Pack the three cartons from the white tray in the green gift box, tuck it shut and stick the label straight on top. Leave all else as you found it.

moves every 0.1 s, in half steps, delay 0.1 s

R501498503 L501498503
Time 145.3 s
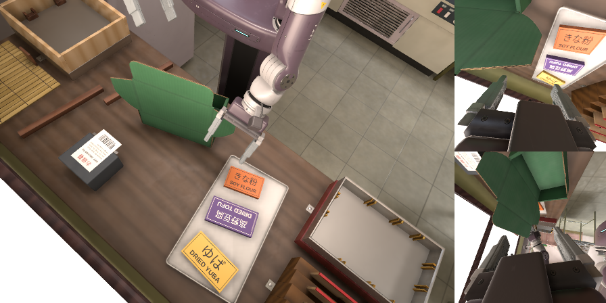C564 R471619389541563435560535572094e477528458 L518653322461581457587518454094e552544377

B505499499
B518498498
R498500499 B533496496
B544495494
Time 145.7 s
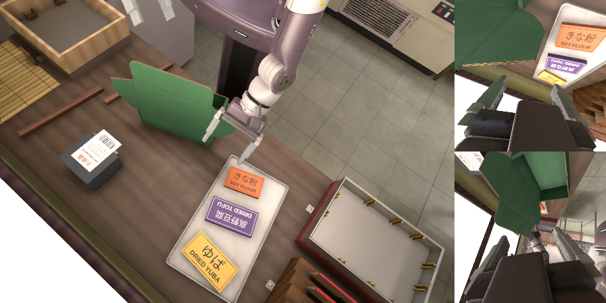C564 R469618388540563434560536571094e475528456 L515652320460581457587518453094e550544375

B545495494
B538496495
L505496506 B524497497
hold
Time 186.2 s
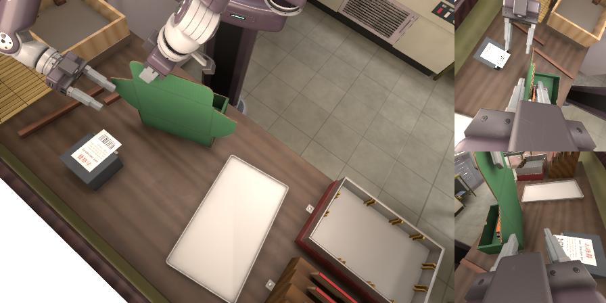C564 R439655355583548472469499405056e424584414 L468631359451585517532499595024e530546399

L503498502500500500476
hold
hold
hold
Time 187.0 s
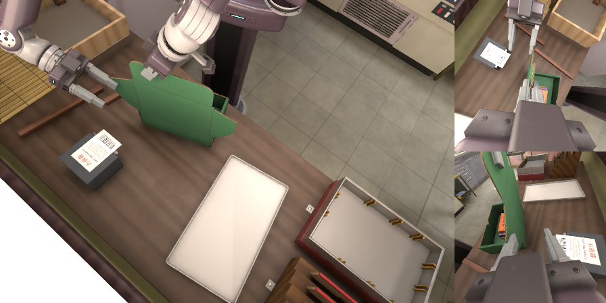C564 R440655358583548472469499405056e424582415 L468631359451585517531499595006e531546399

R528498541
R534498535
R542498531
R546498524
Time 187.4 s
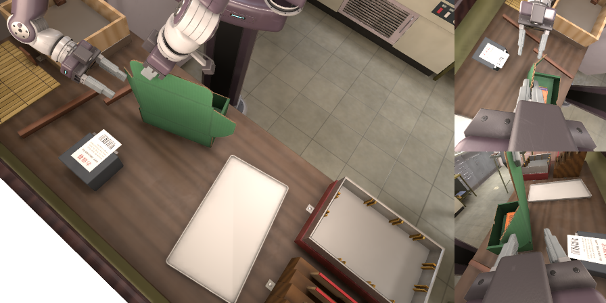C564 R445655365583548472468499405056e426575417 L468631360451585518533499595006e530547399

R548498516
R548498508
R549498499
R549498492
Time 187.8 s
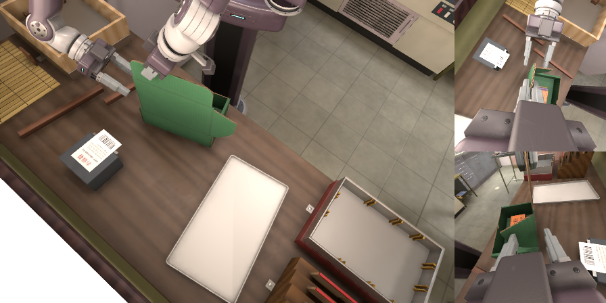C564 R454655368583548472469499405056e430571417 L468631360451585518532499595006e530547399

R547498484500498500494
R544498479500496500500
R535498473500494500480
R529498469500494500500
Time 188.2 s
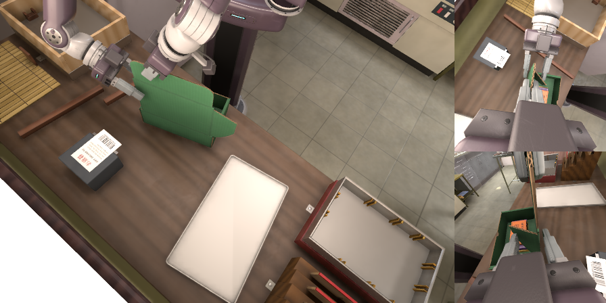C564 R464655364584548474471499404037e435570414 L468631359451585517532499595006e530547399

R521496476498494499500
R512496489
R504498498
hold
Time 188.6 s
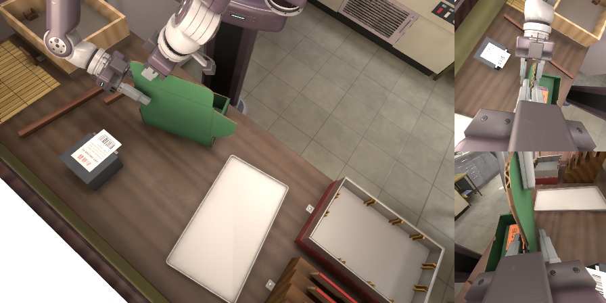C564 R467654360585547477475499403036e438573411 L468631359451585517532499595006e531546399

R502498501500502500464
hold
hold
hold
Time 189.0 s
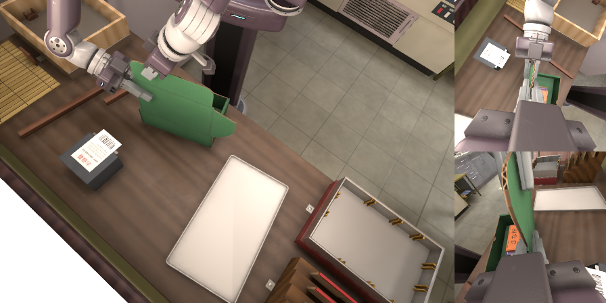C564 R467655360585547477474499403010e438573411 L468631359451585517532499595006e530546399

hold
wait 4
L502498501500498500520
hold
hold
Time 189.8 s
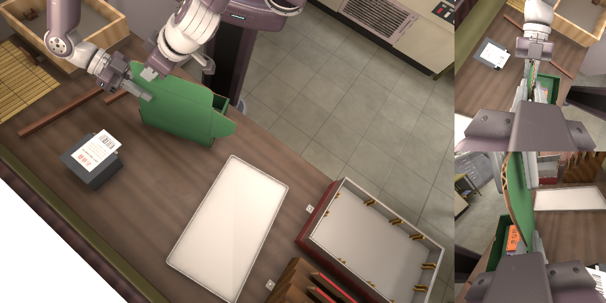C564 R467655360585547477474499403010e438573411 L468631359451585517532499595026e530547399

hold
L506498502
L529500493
L555502484
R502498501 L581504473
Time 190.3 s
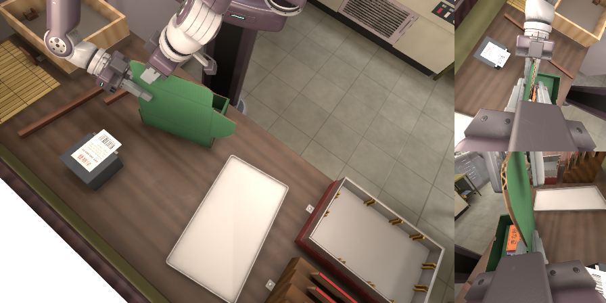C564 R467655360585547477474499403010e438572411 L470631359451585517531499595026e532546399

L602506468
L609508465
L609508465
L609508465
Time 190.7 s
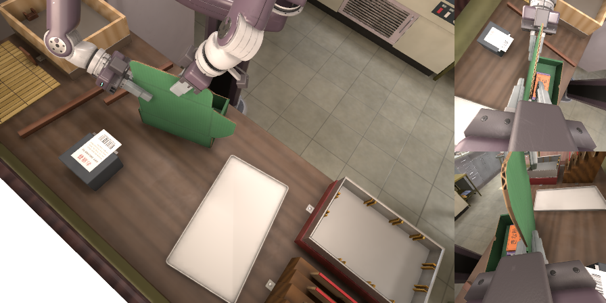C564 R467655360585547477474499403010e438573411 L489633352450585517531499595026e541545396

L607510464
L590524457500492500500
L568540450501484503500
L548556451501480506500
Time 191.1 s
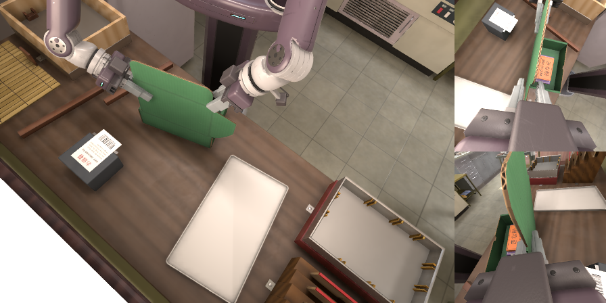C564 R467655360585547477474499403010e438573411 L510636344449585516529499596026e551547390

L535562459501480506474
L525556488501486503500
L519542518
L513522538
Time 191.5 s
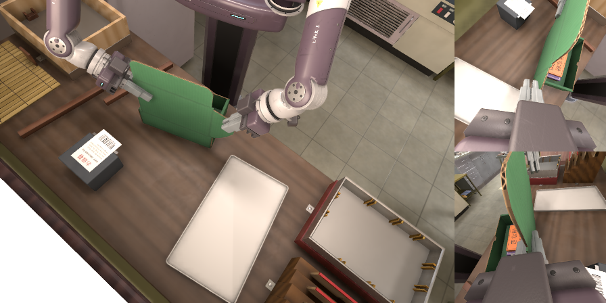C564 R467655360585547477474499403010e438573411 L518648336444582511517498599000e556555383

L511506544
L504500547
L496500545
L482500544
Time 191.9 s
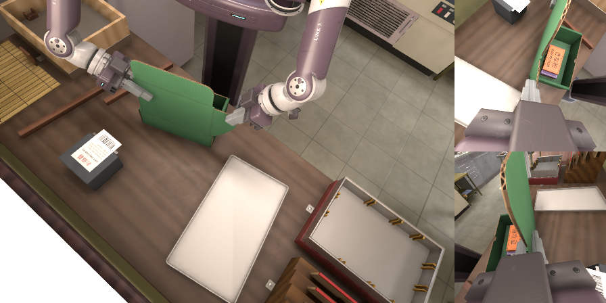C564 R468655360585547478475499403010e438573411 L521651344444583509516500599000e557552386

L470498540
L463498533
R502498501499502502500 L463498523
R504498508492502504500 L479502520
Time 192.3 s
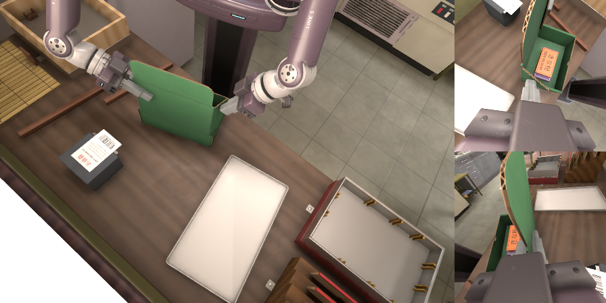C564 R467655360585547478475499403010e438573411 L516651351445583510516499599000e554549390

R507500515483502508500 L496504524
R510502524473502511500 L507508532
R511504530469500513500 L512512535
R513506531467500513500 L513516538
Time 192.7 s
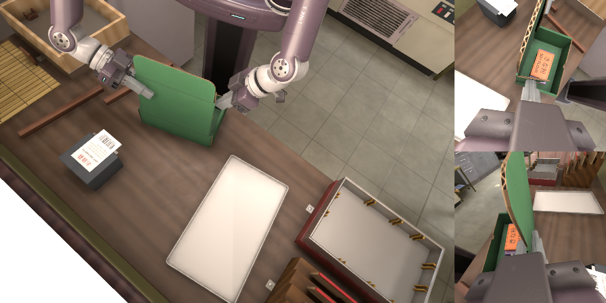C564 R468655363583548471474487404010e438570414 L514652356445583510516499599000e553548391

R511508530465500515500 L511518537
R511510530465498515500 L511520534
R511512530465498515500 L512524532
R514514529465498515500 L512526532
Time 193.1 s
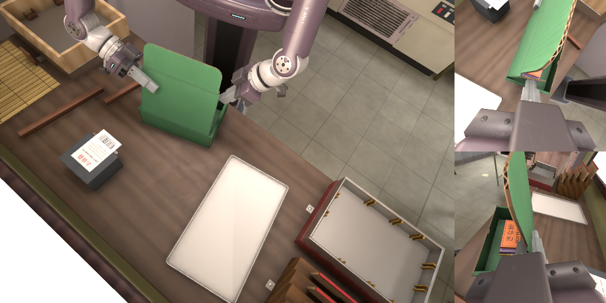C564 R470656369579546459476461411010e439567418 L516656363445583510516499599000e554548392

R512516528465498515500 L510528531
R512518528467498513500 L510530528
R512520525467496513500 L510528524
R510518521470496511500 L524518514
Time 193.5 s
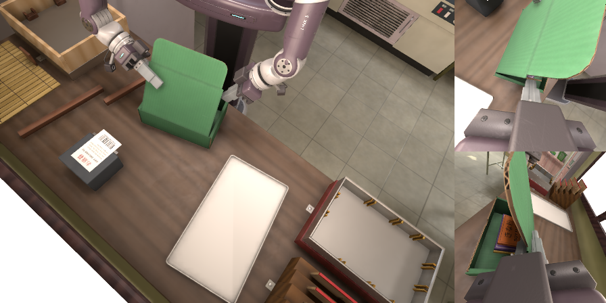C564 R472659373575542449480440422010e438569420 L518661369445583510516499599000e555550391

R509514516479498510500 L540500505499500502500
R507506512489498505500 L540460501493504500500
L530420501484506499500
R502500504 L512400508479508498500
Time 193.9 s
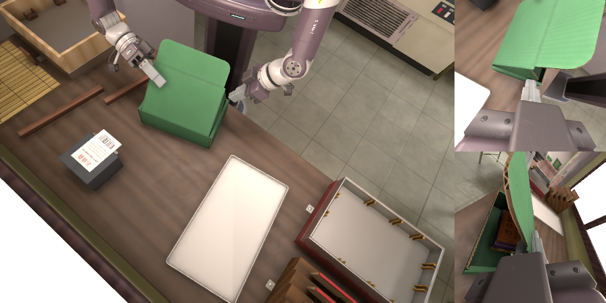C564 R473663377572536441485425435010e437574421 L525661371444583509517501599000e559549392

R502500504 L490400518477510499500
L456426528477510499500
L425452536474510499500
L409472542476510500500
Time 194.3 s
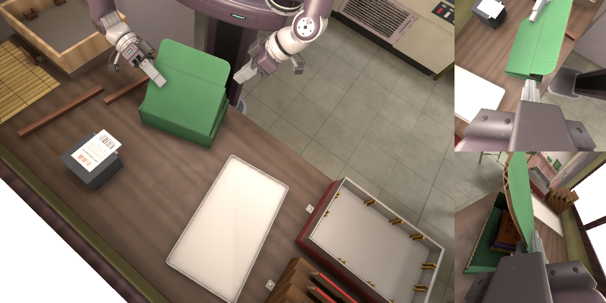C564 R473663377572536441485425435010e437574421 L523643374446584498523517596000e558535411

L405482544478510500500
L404488545480508501500
L404492548484508501500
L404498548492506502500
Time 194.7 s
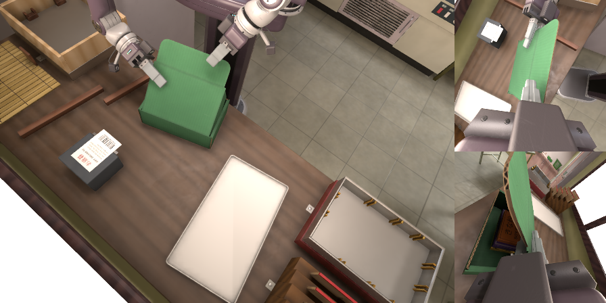C564 R473663377573536442485425435010e437574420 L503639382446583487529532590000e551532424

L406504545496502502500
L421504538
L444504532
L474512528
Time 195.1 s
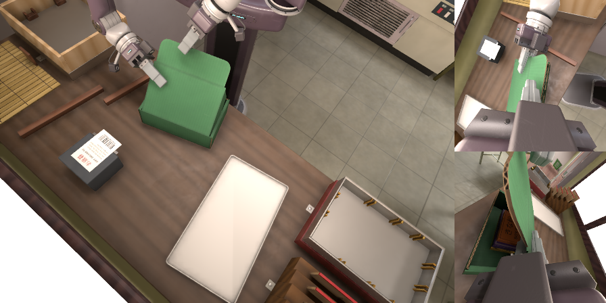C564 R473663377573536442485426435010e437574420 L486640390446583485531536588000e544535427

L496520527
L507526524e498516503
L510532524e491514499
L508536520
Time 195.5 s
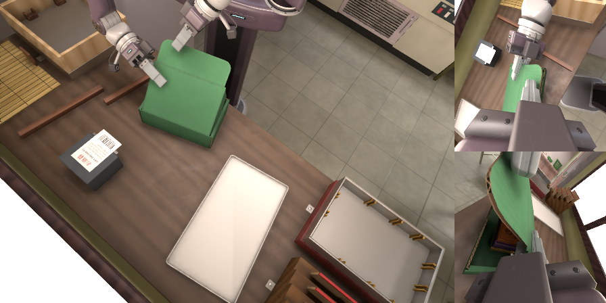C564 R473663377573536442485425435010e437574420 L481644396446582485531537588000e542538429

L506538516
L505540511e479522485
L504542505e469520474
L501542498e467522470
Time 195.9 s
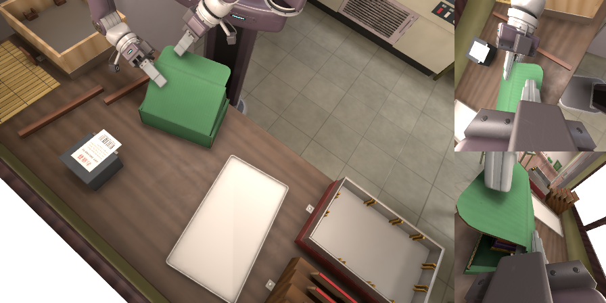C564 R473663377573536442486425436010e437574421 L482652398445582484531537588000e540543428

Re500496500 L500540493e472528474
L497538486
L495534482
L493528476
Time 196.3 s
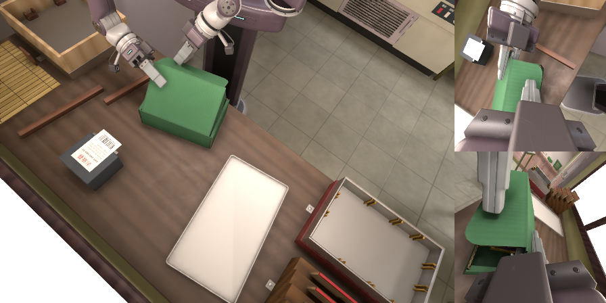C564 R473663377573536442486425435010e437574420 L481659396445582484531537588000e534548422

L493522476
L495514482
hold
hold
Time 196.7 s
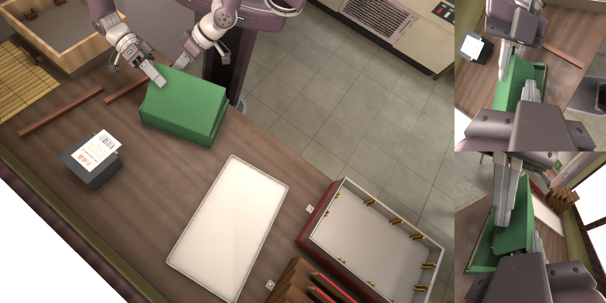C564 R473663377573537442486425435010e437574420 L480663392445582485531537588000e531551418

hold
R502502508491500503500 L502510501
R504510512481500506500 L501522503
R504516515476500507500 L502530504
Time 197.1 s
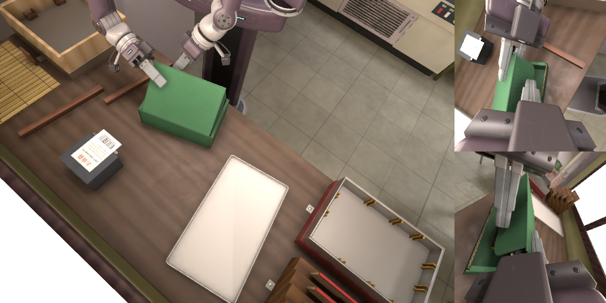C564 R473663377572536441486424437010e437575420 L480664392445582485531537588000e531552417

R506518516474498509500 L503534507
R506520516473498511500 L503536509
R507520515473498511500 L505536511
R507520515473498511500 L505532513
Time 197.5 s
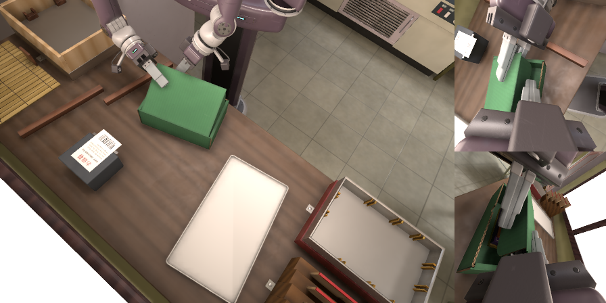C564 R474668379570528434491413452010e435582420 L480671393446583485531536588000e528557416

R507518512477498509500 L506524519500500500500
R506512509487498505500 L509498526
L510466528
L507438522
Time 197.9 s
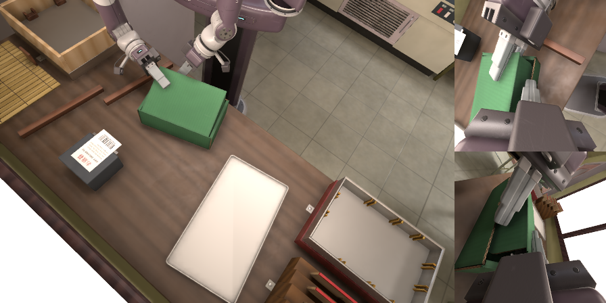C564 R474671381569522431496406467010e434590421 L482676397446583485531536588000e527561416

L504428508
L502438482
L501458460
L502480443
